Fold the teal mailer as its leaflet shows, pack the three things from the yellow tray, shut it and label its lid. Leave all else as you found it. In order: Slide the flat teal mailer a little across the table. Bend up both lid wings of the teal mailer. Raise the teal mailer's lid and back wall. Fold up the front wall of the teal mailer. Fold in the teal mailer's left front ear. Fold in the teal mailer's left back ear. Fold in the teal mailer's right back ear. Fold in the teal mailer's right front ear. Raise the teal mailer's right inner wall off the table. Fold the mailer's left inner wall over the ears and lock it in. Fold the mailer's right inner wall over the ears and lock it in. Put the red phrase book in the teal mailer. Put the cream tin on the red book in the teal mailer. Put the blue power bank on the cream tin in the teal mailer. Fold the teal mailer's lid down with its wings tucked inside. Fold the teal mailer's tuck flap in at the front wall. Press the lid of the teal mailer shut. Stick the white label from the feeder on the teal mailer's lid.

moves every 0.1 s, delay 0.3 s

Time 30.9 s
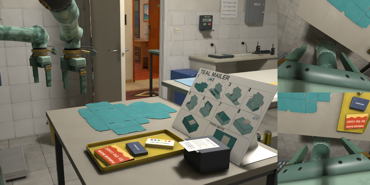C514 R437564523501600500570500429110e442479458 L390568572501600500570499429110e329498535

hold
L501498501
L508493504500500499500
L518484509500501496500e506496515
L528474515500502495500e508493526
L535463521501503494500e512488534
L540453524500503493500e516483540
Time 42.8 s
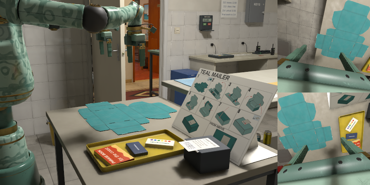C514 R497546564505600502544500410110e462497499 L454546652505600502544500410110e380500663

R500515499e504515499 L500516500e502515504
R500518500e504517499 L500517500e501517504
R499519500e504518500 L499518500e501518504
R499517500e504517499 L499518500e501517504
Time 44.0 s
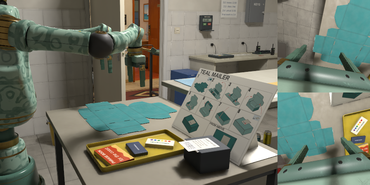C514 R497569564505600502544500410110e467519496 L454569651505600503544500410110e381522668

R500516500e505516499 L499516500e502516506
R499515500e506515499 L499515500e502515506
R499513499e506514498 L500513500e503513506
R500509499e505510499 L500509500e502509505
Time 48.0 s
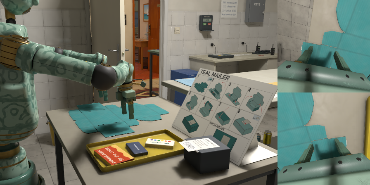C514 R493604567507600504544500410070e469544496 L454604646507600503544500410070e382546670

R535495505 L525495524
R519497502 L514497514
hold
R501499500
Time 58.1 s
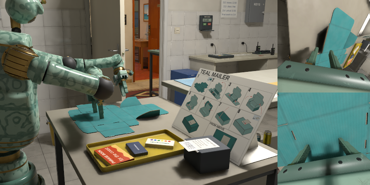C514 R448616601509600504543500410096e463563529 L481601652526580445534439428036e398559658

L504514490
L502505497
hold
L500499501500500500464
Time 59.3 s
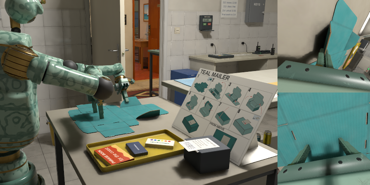C514 R448616601509599504543500410096e463563529 L483611644528575440532434432002e400563653

L478464489504501489500
L470466484505501486500
L465472480505501483500
L461481476506502480500
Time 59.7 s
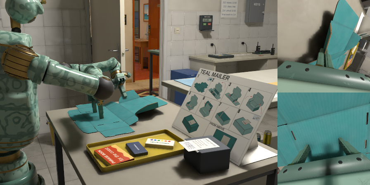C514 R447616601508600504544500410096e463563529 L478599643540575448523437426003e385569664

L459490474508503479500
L457501473509503478500
L458513473510502477500
L465522476510501479500
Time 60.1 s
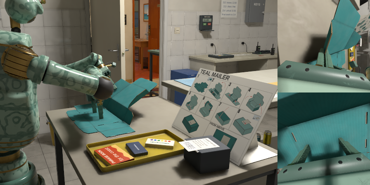C514 R447616601508600504543500410096e463563529 L464588637564564459502445417002e361577672

L476525482509500483500
R502507501 L500514495504500495500e490513488
L523502506498500508500
L541498516494499517500
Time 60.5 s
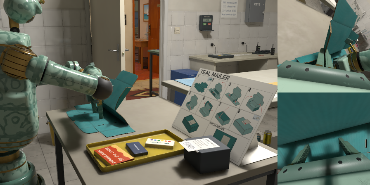C514 R447616601509599504543500410096e463563529 L447590629582546465485459410002e336585668

L548500520492499521500
L546506520494499520500
L537510515495500517528
L521507508497501510500
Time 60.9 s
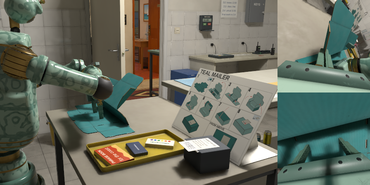C514 R448616601509599504543500410096e463563529 L460587634572556460494447415003e354580671

R502506500 L506500504
R503499498 L492489508
R506490496 L482481513501500501500
R517489488 L469481511505505504500
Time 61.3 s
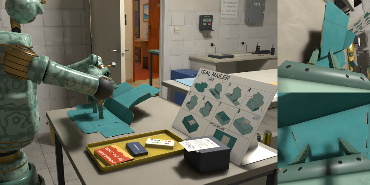C514 R448616601508600504543500410096e463563529 L469589638562565456502442418031e367576671

R529494478 L458484506511511507500
R531502477 L452493499517517510500
R527507481 L450502492520522514500
R515511489 L450509485521525514500
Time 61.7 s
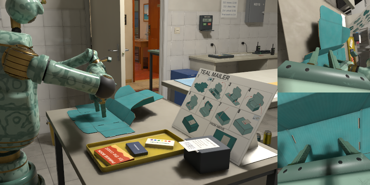C514 R455613596509599504543500410096e466561523 L457582643556571457499449414031e359568678

R505512496 L452511478521526513470e507485504
R500508499 L456514468520528510500e515492499
L461517459518531508500e523497495
R500507499500500500500 L466519452516533507500e532501490
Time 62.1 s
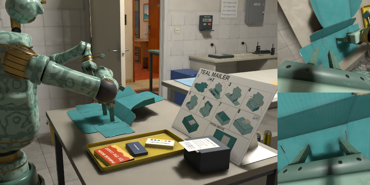C514 R462616591509599504543500410096e467562517 L436584637528591468475475407016e358559682

L469520448514534505500e540504484
L470520446513533504500e545505478
L471521446513532504500e551505470
L478526451510527504500e546511465
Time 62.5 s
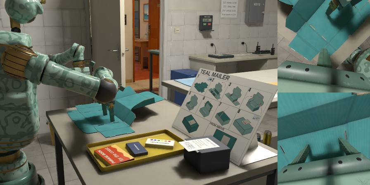C514 R462616591509599505543500410096e467562517 L421592617509598484435493424000e370559678

L486532457507520504500e535520464
L495532468503511504500e518525470
L501529479500504503500e504526478
L502519490
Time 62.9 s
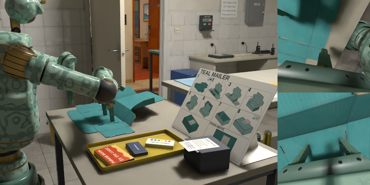C514 R462616591509599504543500410096e467562517 L411604596500600499411499454000e389564664

L501508497
hold
L501499500
L501500500
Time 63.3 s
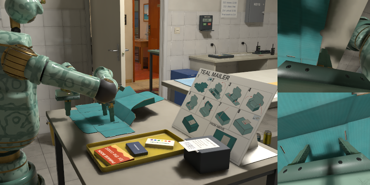C514 R462616591509599504543500410096e467562517 L411612590497600499410497458000e390571658

L499507497500499500500
L497514495500498500500
L500514497
L503511501
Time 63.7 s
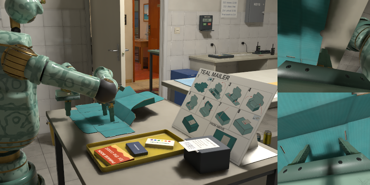C514 R462616591509599505543500410096e467562517 L411613590497600499410497457000e390572658

L506506503
L510505505
L511503506
L509502505
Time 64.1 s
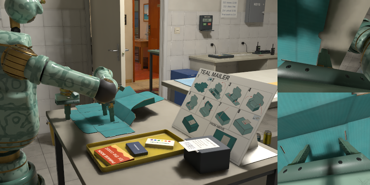C514 R462616591510599505543500410096e467562517 L411616589497600498410496456000e388575657

L506499503
L506497503
L504492501
L504488501e506493501
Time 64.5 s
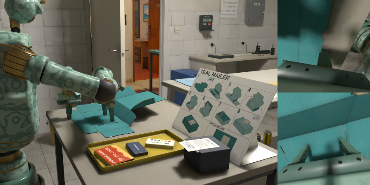C514 R462616591510599505543500410096e467562517 L413616590496600498410496456000e388574657

L505486502e506491501
L506486502
L508485503
L509486503
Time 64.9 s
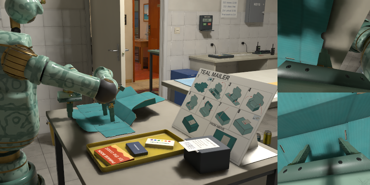C514 R463616591510599505543500410096e467562517 L414612590496600499410496456000e390572658

L502493500
L494502496
L489506494
L489508494
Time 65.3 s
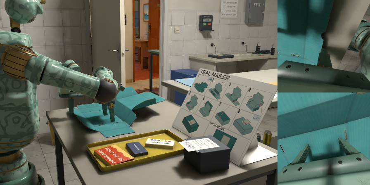C514 R463616591510599505543500410096e467562517 L415608591496600499410496456000e393567659

L493513496e493514497
L497517499e489518497
L499512500
L500505500
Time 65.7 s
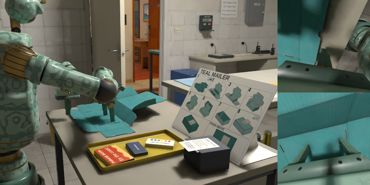C514 R463616591510599505543500410096e467562517 L411612589497600499410497456000e391571657

hold
hold
L506501504
L512501507500501500500
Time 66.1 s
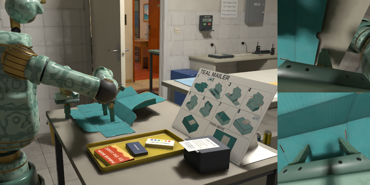C514 R463616591510599505543500410096e467562517 L411615589497600499410497456000e389574657

L511496506
L507490503
L508486503
L510484504499500499500
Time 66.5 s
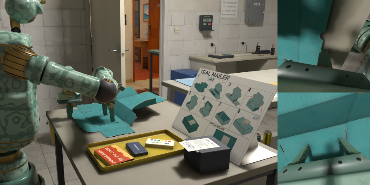C514 R463616591510599505543500410096e467562517 L414615590497600498410496457000e389574657

L513483506497500498500e500494505
L515485507496500497500
L516487507495500496500
L518489508493499495500
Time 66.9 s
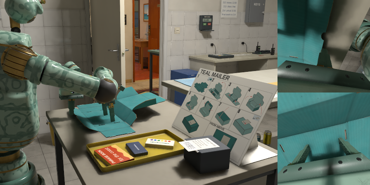C514 R463616591510599505543500410096e467562517 L417609592497600496410496457000e391569659

L522493512487499491500
L525497517482499487500
L526503522482498488500e453536503
L525509523486498491500
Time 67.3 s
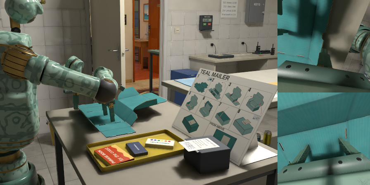C514 R463616591510599505543500410096e467562517 L423604595504599483409496458000e384572663

L520513518492499494500
L514513512
L512518511
L511522511
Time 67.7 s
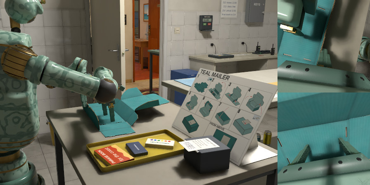C514 R463616591510599505543500410096e467562517 L433605602517591462409499458000e370583663

L507514506
hold
hold
hold
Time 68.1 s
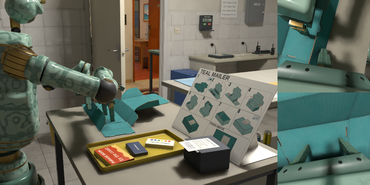C514 R463616591510599505543500410095e467562517 L436609605518591462410500457000e369586661

hold
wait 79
L492494497
L482486493501500501500
L471484489502500501500
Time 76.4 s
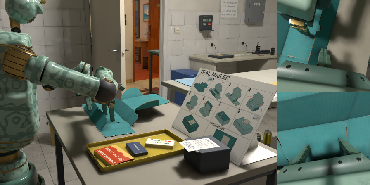C514 R463616591510599505543500410095e467562517 L436610605518591463410500457000e368586661

L462487489503500502500e491492511
L459486503e481489517
L461485521500500502500e469482525
L466490537498502505500e459478527
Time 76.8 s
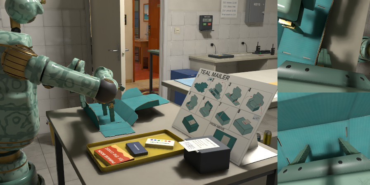C514 R463616591510599505543500410095e467562517 L425604602517592465410501457000e366582666

L471497545497504508500e454478523
L478502542496504509500
L483504534497503507500
L491503519498502504500
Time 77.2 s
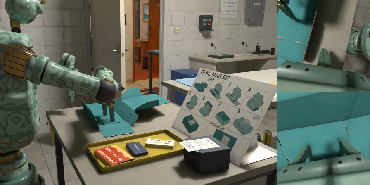C514 R463616591510599505543500410095e467562516 L410600615511592464409495459000e350574676

L497501507
L500500501500500501500
hold
L502500498
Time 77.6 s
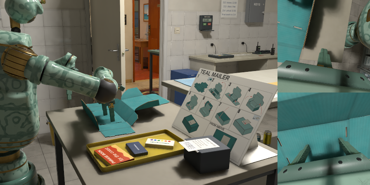C514 R463616591510599505543500410095e467562516 L405601624504592460408488462000e341570679

L510498489502500497500
L519497478503501494500
L526497468503501493500
L529500462503501493500e543520480
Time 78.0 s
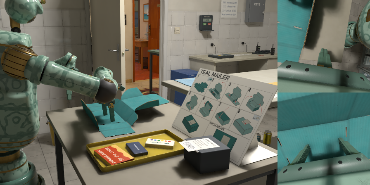C514 R463616591510599505543500410095e467562516 L407601623505592461408489462000e344570678

L529506462502501494500e541523475
L528512467e533521474
L531511484499500499500e523514480
L533506501497500499500e515507487
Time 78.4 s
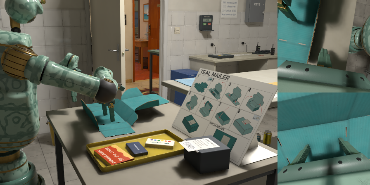C514 R463616591510599505543500410095e467562517 L419601607513593465407499463000e361578671

L532505510e511505492
L528507511
L522510509
L517512507
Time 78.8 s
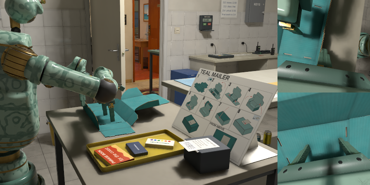C514 R463616591510599505543500410095e467562517 L432604605514592463407499464000e370582664

L513514505500499499500
L510514504
L508511504
L506509503
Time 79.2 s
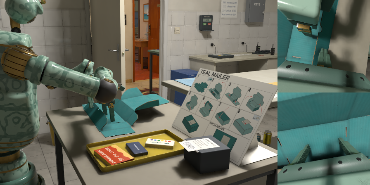C514 R463616591510599505543500410095e467562516 L439608608514591462407499463000e372584662

L505509503
hold
hold
hold
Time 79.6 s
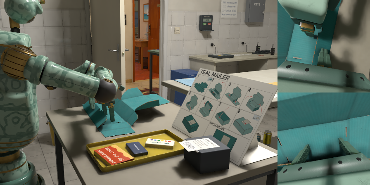C514 R463616591510599505543500410096e467563516 L440609608514591462407499463000e372584661

hold
hold
hold
hold
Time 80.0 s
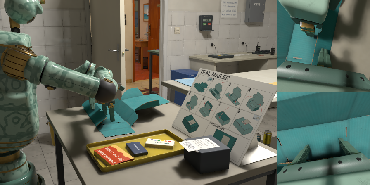C514 R463616591510599505543500410096e467563516 L440609608515591462407499463000e372584661

hold
hold
hold
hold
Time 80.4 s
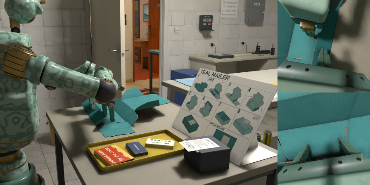C514 R463616591510599505543500410096e467563516 L440610608515591462407500463000e372585661

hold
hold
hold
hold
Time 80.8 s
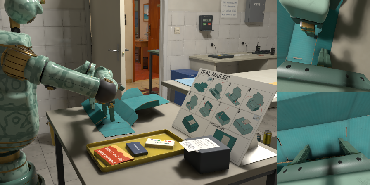C514 R463616591510599505543500410096e467563516 L440610608515591462407500463000e372585661

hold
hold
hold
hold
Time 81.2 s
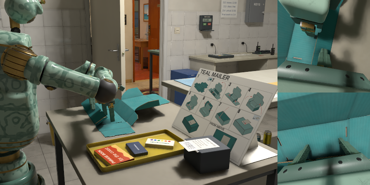C514 R463616591510599505543500410096e467563516 L440610608515591462407500463000e372585661

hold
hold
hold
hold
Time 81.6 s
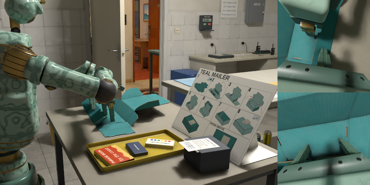C514 R463616591510599505543500410096e467563516 L440610608515591462407500463000e372585661

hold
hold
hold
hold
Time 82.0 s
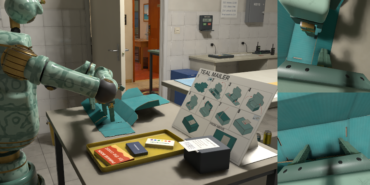C514 R463616591510599505543500410096e467563516 L440610608515591462407500463000e372585661

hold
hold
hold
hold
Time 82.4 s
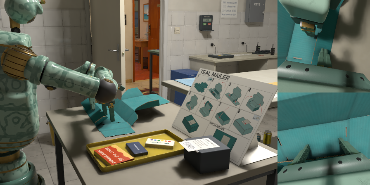C514 R463616591510599505543500410096e467563516 L440610608515591462407500463000e372585661

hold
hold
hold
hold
